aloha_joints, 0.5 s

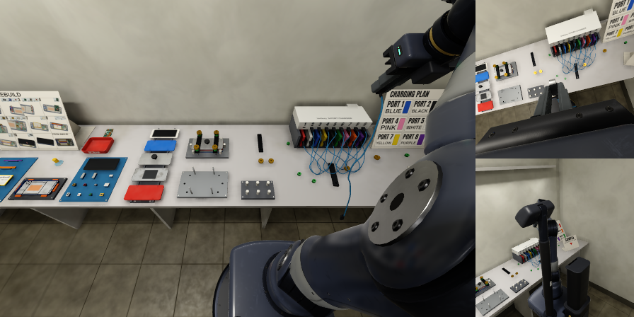R joints 37 -1 74 17 85 -36, 400 -175 1314, 47 1 -88, 2 -100 0, 15. Torso joints 523. Base. Head 0 52. Camera 15 153 1541, 61 0 -79, 0 -100 0
[0.646, -0.014, 1.286, 0.295, 1.479, -0.633, 0.14, 0.523, 0.000, 0.000, 0.000, 0.000, 0.909]

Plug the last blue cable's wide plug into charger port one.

[0.816, -0.041, 1.331, 0.241, 1.623, -0.810, 0.00, 0.523, 0.000, 0.000, 0.000, -0.003, 0.906]
